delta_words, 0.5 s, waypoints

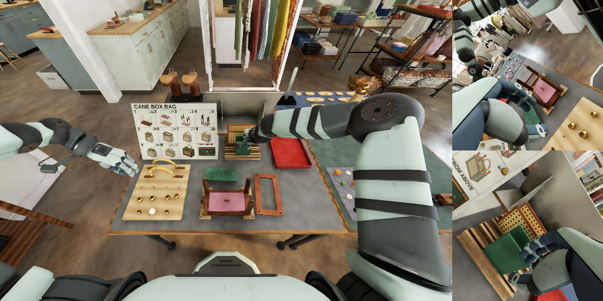R 99 527 468, 1 100 3, -15 -3 99, 24, tips 13 21 104, 18 58 105, 3 58 105, -10 58 102. L -324 429 257, 17 98 -3, -97 17 14, 30, tips 12 -18 105, 20 -60 105, 5 -61 106, -8 -34 56. Base. Head 0 50. Camera 678, 0 77 63, 100 0 0

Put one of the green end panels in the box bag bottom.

R up 2 near 3 tipaway 0 close 1t500500500i500500500m500500500r500501500 L up 2 near 3 tipaway 0 close 1t500500500i500500500m500500500r500500500 B552504502 E501500
